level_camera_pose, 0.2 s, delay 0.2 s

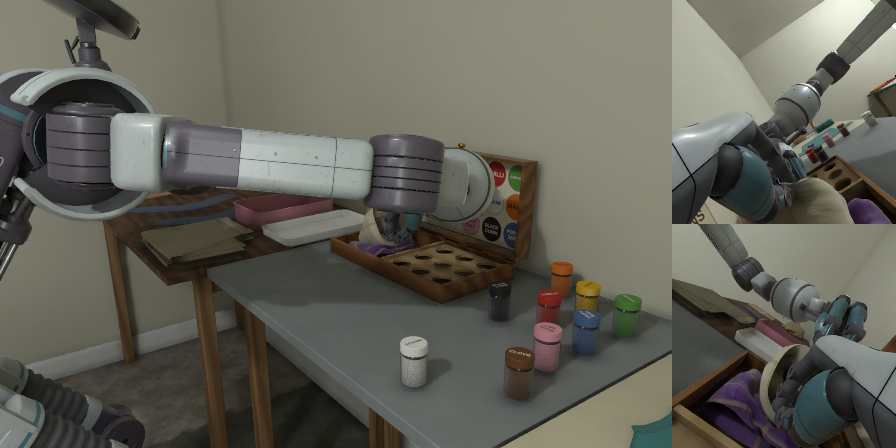R 138 443 1379, -27 90 34, -56 -43 71, 0, tips 22 57 150, 31 68 153, 6 68 153. L 112 364 1429, 34 74 -58, -38 67 64, 0, tips 21 -54 151, 32 -69 154, 6 -67 153. Base. Camera 497, -1 28 96, 100 4 0
R535611595473590534444457571000t500500500i500500500m500500500 L528591607534574442462567564000t500500500i500500500m500500500 B500500500

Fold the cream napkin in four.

R532602597472589536445454570000t502518492i498485493m500493497 L524586611534575443462567564000t503477490i498517493m501505498
